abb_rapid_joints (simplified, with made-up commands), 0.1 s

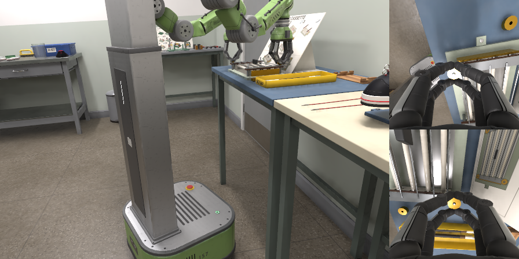R joints -13 22 12 82 112 157 141, 547 -89 887, 0 0 -100, 96 -26 0, 0, tips 19 -7 145, 18 6 145, -18 5 145, -18 -5 144. L joints -3 -10 51 74 64 -153 -146, 484 181 888, 0 0 -100, 84 -54 0, 0, tips 19 6 145, 18 -7 145, -18 -6 145, -18 7 145. Torso joints 729. Base. Camera -446 -997 1055, 46 81 -35, 86 -51 -6
T_ROB_R: MoveAbsJ [-13.2,21.9,11.8,82.2,112.1,156.8,140.7], v10, fine, tool0;
T_ROB_R: g_MoveTo 0.0;
T_ROB_R: Set_thumb [18.6,-6.6,144.7];
T_ROB_R: Set_index [18.4,6.0,145.0];
T_ROB_R: Set_middle [-18.4,5.4,144.8];
T_ROB_R: Set_ring [-18.4,-5.1,144.1];
T_ROB_L: MoveAbsJ [-2.6,-10.2,50.8,74.3,63.9,-152.6,-145.9], v10, fine, tool0;
T_ROB_L: g_MoveTo 0.0;
T_ROB_L: Set_thumb [18.6,6.2,144.6];
T_ROB_L: Set_index [18.4,-6.5,144.8];
T_ROB_L: Set_middle [-18.4,-5.7,144.9];
T_ROB_L: Set_ring [-18.4,6.6,144.7];
Set_torso [729.4];
Set_base [0.0,0.0,0.0];

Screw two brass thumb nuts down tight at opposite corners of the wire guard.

T_ROB_R: MoveAbsJ [-13.0,19.7,16.6,79.2,114.4,154.8,113.1], v200, fine, tool0;
T_ROB_R: g_MoveTo 20.8;
T_ROB_R: Set_thumb [18.6,-19.6,146.7];
T_ROB_R: Set_index [18.4,19.0,147.0];
T_ROB_R: Set_middle [-18.4,18.4,146.8];
T_ROB_R: Set_ring [-18.4,-18.1,147.1];
T_ROB_L: MoveAbsJ [-2.7,-13.0,57.5,68.5,60.1,-148.1,-120.0], v300, fine, tool0;
T_ROB_L: g_MoveTo 19.8;
T_ROB_L: Set_thumb [18.6,19.2,146.6];
T_ROB_L: Set_index [18.4,-18.5,146.8];
T_ROB_L: Set_middle [-18.4,-18.7,146.9];
T_ROB_L: Set_ring [-18.4,17.6,146.7];
